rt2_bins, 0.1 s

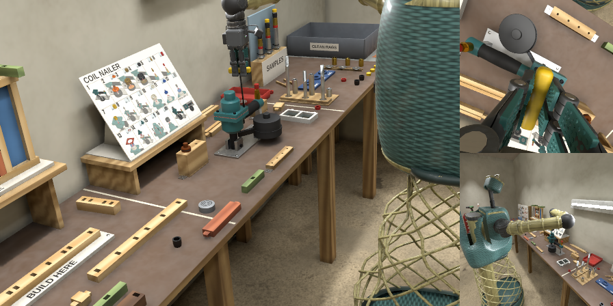R 680 -219 293, 0 0 -100, -3 100 0, 17. Base. Camera 13 1521 845, 35 -84 -42, -93 -35 -9

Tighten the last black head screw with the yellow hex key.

0 128 128 128 128 128 89 255 128 128 128
